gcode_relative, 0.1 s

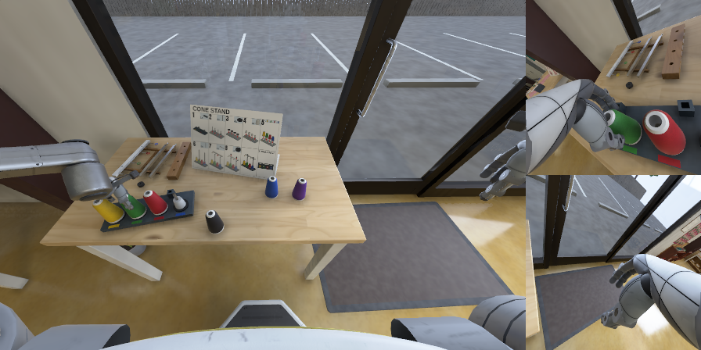R 364 -498 343, -1 0 -100, 64 -77 0, 60, tips 12 12 134, 26 89 136, 7 89 135, -11 43 71. L 493 482 109, 0 1 -100, -68 -73 0, 50, tips 13 -18 134, 26 -83 135, 7 -84 136, -11 -44 70. Base. Camera 132 -1 639, 67 -1 -74, -2 -100 0

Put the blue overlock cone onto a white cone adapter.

T1 G91 G1 X0.0 Y0.0 Z0.0 A0.0 B0.0 C0.0 S60.6
T2 G91 G1 X0.1 Y0.0 Z7.2 A0.0 B0.0 C0.0 S49.5
